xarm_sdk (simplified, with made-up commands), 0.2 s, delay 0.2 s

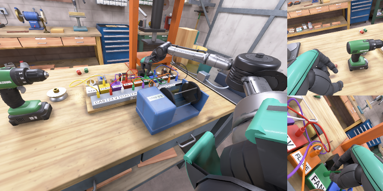R 605 -501 82, 12 -19 -97, 99 11 10, 0, tips 13 39 124, 16 55 126, 6 45 63, -10 43 56, -22 42 51. L 534 267 286, -5 -48 -88, -99 10 1, 10, tips 15 -28 125, 15 -65 126, 7 -43 74, -10 -40 66, -22 -39 59. Base. Head -39 33. Camera 120 -55 411, 58 -54 -61, -63 -77 8
right.set_servo_cartesian([605.2, -501.4, 82.2, 174.3, 11.7, 95.1])
right.set_gripper_position(0)
right.move_thumb(12.9, 38.8, 123.9)
right.move_index(16.0, 55.2, 126.2)
right.move_middle(6.2, 44.8, 63.4)
right.move_ring(-10.2, 42.6, 55.6)
right.move_little(-21.9, 41.6, 51.1)
left.set_servo_cartesian([533.9, 266.5, 286.0, 179.6, -28.7, -95.7])
left.set_gripper_position(92)
left.move_thumb(15.3, -28.4, 124.6)
left.move_index(15.0, -64.6, 125.8)
left.move_middle(6.7, -43.0, 73.9)
left.move_ring(-10.0, -40.3, 65.6)
left.move_little(-21.5, -38.8, 59.3)
base.move(0.0, 0.0, 0.0)
head.move(-39.4, 32.6)

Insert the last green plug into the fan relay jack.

right.set_servo_cartesian([603.7, -503.7, 58.4, 175.4, 11.5, 95.3])
right.move_thumb(15.4, 46.0, 121.7)
right.move_index(17.5, 45.2, 123.2)
right.move_middle(6.2, 44.7, 63.2)
right.move_ring(-10.1, 42.7, 56.9)
right.move_little(-21.3, 41.1, 51.6)
left.set_servo_cartesian([536.1, 264.8, 285.5, 179.5, -28.6, -95.7])
left.set_gripper_position(89)
left.move_thumb(15.2, -28.5, 124.6)
left.move_index(14.9, -64.4, 125.7)
left.move_middle(6.6, -43.1, 74.1)
left.move_ring(-10.1, -40.4, 65.7)
left.move_little(-21.2, -38.8, 59.4)
base.move(-0.1, 0.0, 0.0)
